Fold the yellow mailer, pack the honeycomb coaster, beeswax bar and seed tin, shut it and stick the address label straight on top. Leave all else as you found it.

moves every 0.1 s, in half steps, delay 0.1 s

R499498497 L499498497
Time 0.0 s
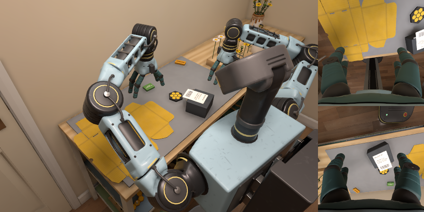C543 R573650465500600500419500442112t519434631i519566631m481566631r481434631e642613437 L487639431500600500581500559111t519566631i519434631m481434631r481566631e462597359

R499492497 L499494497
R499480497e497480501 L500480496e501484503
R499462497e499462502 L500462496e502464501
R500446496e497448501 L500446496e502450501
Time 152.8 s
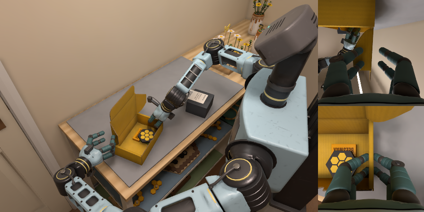C543 R493696435458588520542500591002t519491630i519510630m481510630r481491631e564629481 L449674392541518589409501542033t518525631i519475631m481476631r481525631e487645299

L532498543t500489496i500516495m500516495r500484495
L523498538t500480492i500530487m500529487r500470487
L515498533t500479491i500530485m500530485r500469485
L511500528t500488495i500519490m500522489r500478489
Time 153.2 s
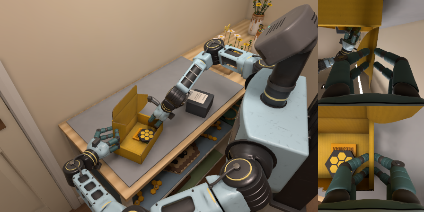C543 R493696436458589520543500590002t519492630i519510631m481510630r481491631e564629481 L453673399542517589409501542000t518510626i519495624m481491626r481510626e487646300

L511502528t500494500i500506499m500514495r500488496
Rt500526483i500458464 L511502528t500496500i500503500m500510496r500493498
L511504528t500496500r500492497
Rt500526482i500457465m500459466r500541465 L514504527r500491496
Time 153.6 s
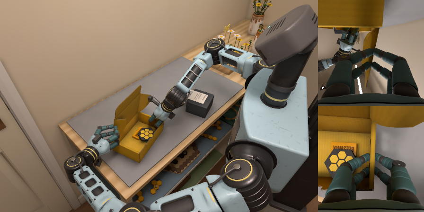C543 R494696436458589521544500590003t519493629i519512631m481510630r481491631e565629481 L453673402541518589409500542000t518510626i519497625m481492627r481508626e486646302

L515506526
L514506523
hold
hold
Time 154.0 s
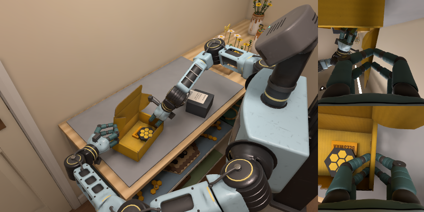C543 R494696436459589521544499590003t519494629i519513631m481510630r481491631e565629481 L452673403541518590409500541000t518510626i519497625m481492627r481508626e486646304

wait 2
L514506504
L509506494
L502506482501502498500
L495504474
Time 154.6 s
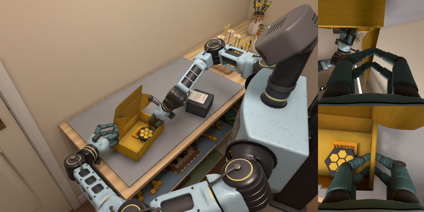C543 R494696436459589521544500590002t519494629i519513631m481510630r481491631e565629481 L452673403541518589409500542000t518510627i519498625m481492627r481508626e486646304

L487502464t500496499i500502499m500509496r500492497
L480500457t500499500i500499500m500505498r500495498
Rt499527481i500459467 L475498449500498500500t500503501i500495502m500500501r500500501
L474496446500496500500t500510503i500486505m500487504r500512504
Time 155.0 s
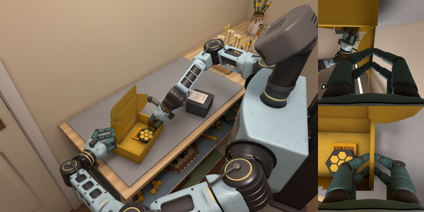C543 R493696435458589520542500591002t519492629i519511630m481510630r481491631e564629481 L450674397542517589409500542000t518509627i519496625m481496626r481506626e486646302

L477494446500492500500t500515504i500481506m500481505r500518505
L477492446500490500500i500483504m500483504r500516503
L480492445500488500500
L481492448500486500500
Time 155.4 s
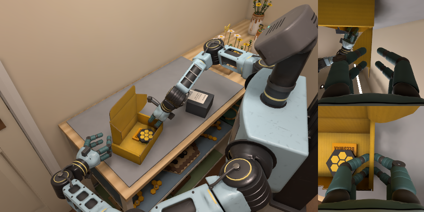C543 R493696435458588520542500591002t518492629i519511630m481510630r481491631e564629481 L445673388538517591408500538026t518522631i519480631m481480631r481520631e487645297

L487494464m500498500
hold
Ri500459468 L502498497
hold
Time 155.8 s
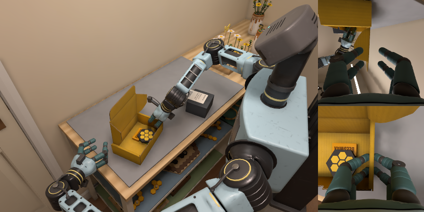C543 R493696435458588520542500591002t518492629i519511630m481510630r481491631e564629481 L442672381532517593405500533033t518525631i519475631m481475631r481525631e489644292

hold
Rt500522486i500467479m500467477r500534476
Rt500508496i500488495m500487494r500513494
Rt500499500i500501500m500501500r500499500
Rt500497500i500503500m500503500r500497500
Rt500496500i500505500m500504500r500495500
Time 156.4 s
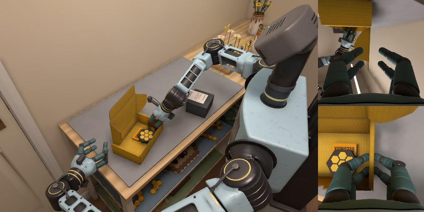C543 R493696435458588520542500591005t519491630i519512631m481511631r481490631e564629481 L442672381532517593405500533033t518525631i519475631m481475631r481525631e489644292

Rt500486501i500513500m500513500r500485500
Rt500486501
Rt500490501i500507500m500509500r500491500
Rt500497500m500503500
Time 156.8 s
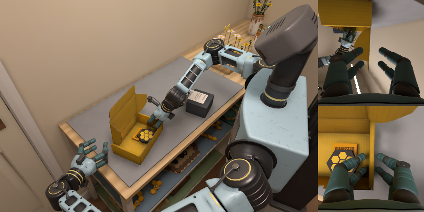C543 R493696435458588520542500591028t519479631i519523631m481521631r481478631e564629481 L442672381532517593405500533033t518525631i519475631m481475631r481525631e489644292

hold
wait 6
R503496499
R503474499
R501448498
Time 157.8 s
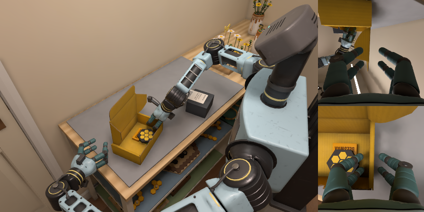C543 R493696435458588520542500591033t519476631i519525631m481524631r481475631e564629481 L442672381532517593405500533033t518525631i519475631m481475631r481525631e489644292

R498438492 L503498499
R490442482500502500500
R479464461500504500500
R471488444500506500500
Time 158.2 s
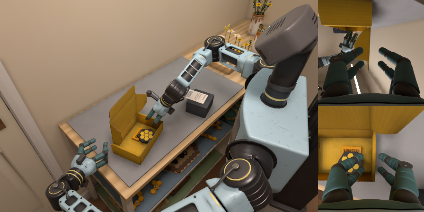C543 R492686433458588520543500590033t519476631i519525631m481524631r481475631e564625481 L442672381532517593405500533033t518525631i519475631m481475631r481525631e489644292

R470516439
R472534443
R478542451
R484542462
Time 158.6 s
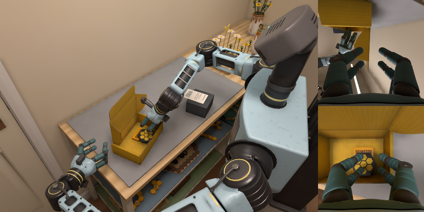C543 R486689423459589521545500589033t519476631i519525631m481524631r481475631e554627474 L442672381532517593405500533033t518525631i519475631m481475631r481525631e489644292

R491536476
R497530489
R501518498
hold
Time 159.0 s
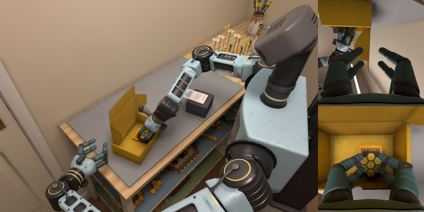C543 R484695419458588521545500589033t519476631i519525631m481524631r481476631e549631469 L442672381532517593405500533033t518525631i519475631m481475631r481525631e489644292

R496506507
R489506510
R484506511
R481504512
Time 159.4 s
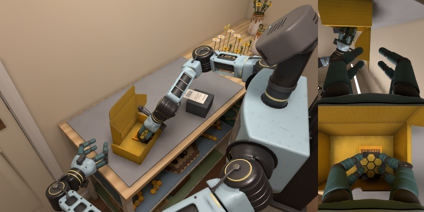C543 R483695419458589521545500589033t519476631i519525631m481524631r481476631e549631469 L442672380532517593405500533033t518525631i519475631m481475631r481525631e489644292

R485494512m500501501
R492480509
R497464505r500499501
R503454502
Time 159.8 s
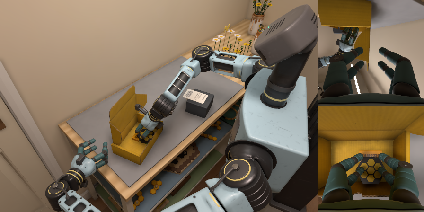C543 R480693421459589521545500589033t519476631i519525631m481525631r481475631e549630469 L442672381532517593405500533033t518525631i519475631m481475631r481525631e489644292

R506464499
hold
hold
hold
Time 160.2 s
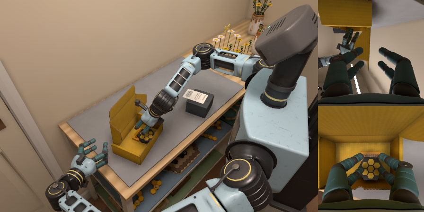C543 R481688420458588521545500589033t519476631i519525631m481525631r481475632e549628470 L442672381532517593405500533033t518525631i519475631m481475631r481525631e489644292

Rr500501499
R508496503
R528480512
R550464526497502501500t500499500r500499500
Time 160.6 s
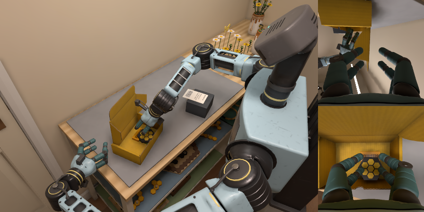C543 R481688421458588521545500589033t519476631i519525631m481525631r481476631e549628470 L442672381532517593405500533033t518525631i519475631m481475631r481525631e489644292

R560458544489506498500
R557464559478512493500
R547474572466518491500e588488559
R540482579455524489500e601492558
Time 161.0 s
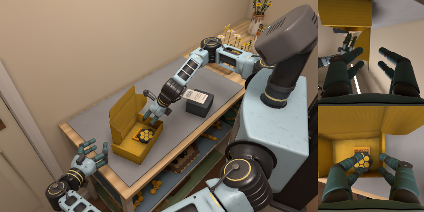C543 R491681428461591515549507587033t519475631i519525631m481525631r481475631e558625478 L442672381532517593405500533033t518525631i519475631m481475631r481525631e489644292

R537484584451528488500
R537488584450528485500
R535488583450528485500
R530488577449526487500
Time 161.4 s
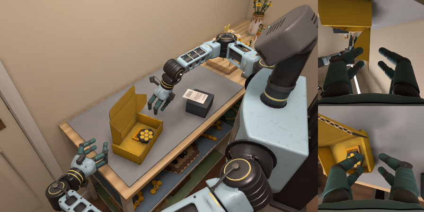C543 R497679443469595493563526573034t519475631i519525631m481525631r481475631e577624487 L442672381532517593405500533033t518525631i519475631m481475631r481525631e489644292

R518488565449526487500
R507490554449528487500
R495492542449528487500
R488494535452528487500
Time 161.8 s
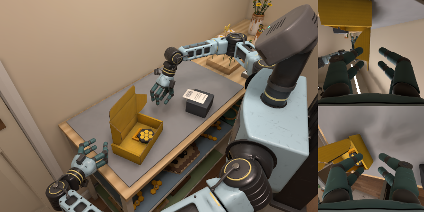C543 R500677453473591468576540550034t519475631i519525631m481525631r481475631e589625490 L442672381532517593405500533033t518525631i519475631m481475631r481525631e489644292

R484494530451526488500
R483496527451526488500
R481494526449526487500
R481494526449528487500
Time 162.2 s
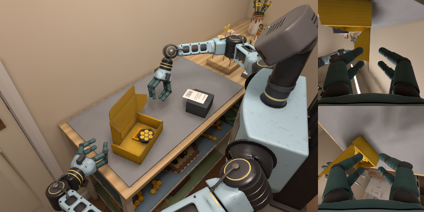C543 R497676459473580446586545523034t519475631i519525631m481525631r481475631e589627490 L442672381532517593405500533033t518525631i519475631m481475631r481525631e489644292

R481496526451528488500
R482496524451528488500
R484496523451526488500
R481496519449526487500
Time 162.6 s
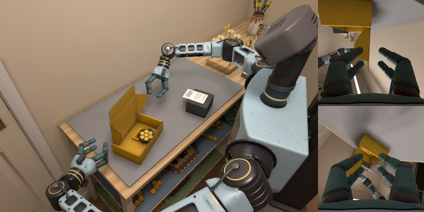C543 R493675463468562429591541494034t519475631i519525631m481525631r481475631e587631489 L442672381532517593405500533033t518525631i519475631m481475631r481525631e489644292

R478496512449528487500
R472496504451528488500
R466496493451528488500
R463496484451526488500
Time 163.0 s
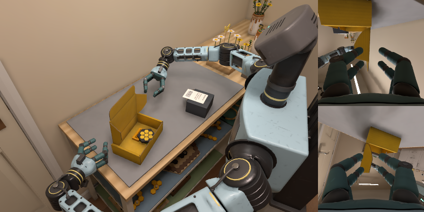C543 R488674465459541419591528468034t519475631i519525631m481525631r481475631e584636487 L442672381532517593405500533033t518525631i519475631m481475631r481525631e489644292

R460496477450528485500
R461496476454526488500
R474498481468518492500
R487498490483510497500
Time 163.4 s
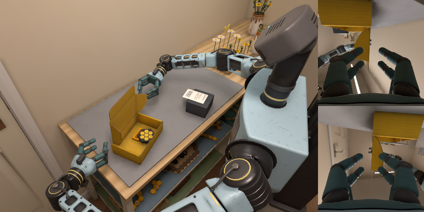C543 R481673461448520417585508449034t519475631i519525631m481525631r481475631e581642484 L442672381532517593405500533033t518525631i519475631m481475631r481525631e489644292

hold
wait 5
R502498497
hold
hold
